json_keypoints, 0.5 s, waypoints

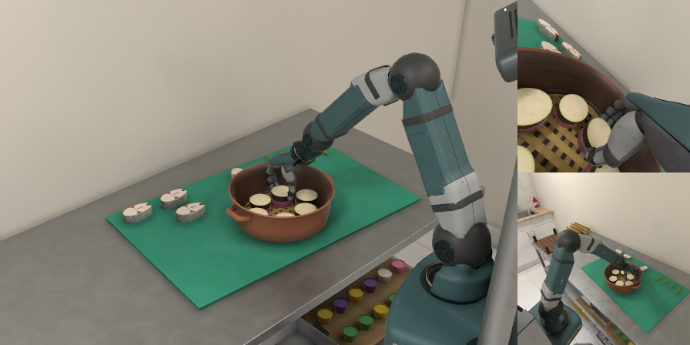R 572 -190 58, 0 0 -100, 93 -37 0, 51, tips 16 13 124, 21 80 125, 4 80 125. Base. Camera -178 1218 1080, 43 -74 -52, -86 -50 0
{"arm": {"points": [572.1, -189.7, 178.3, 539.1, -176.3, 58.3, 605.2, -202.9, 58.3], "thumb": [15.7, 13.5, 124.1], "index": [21.4, 79.9, 125.0], "middle": [4.5, 79.6, 125.3]}, "base": [0.0, 0.0, 0.000]}

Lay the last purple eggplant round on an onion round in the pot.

{"arm": {"points": [572.0, -189.6, 175.3, 546.0, -179.1, 55.2, 598.4, -200.2, 55.3], "thumb": [15.7, 17.5, 124.0], "index": [20.9, 77.4, 125.0], "middle": [3.7, 77.3, 124.3]}, "base": [-0.2, 0.0, 0.000]}
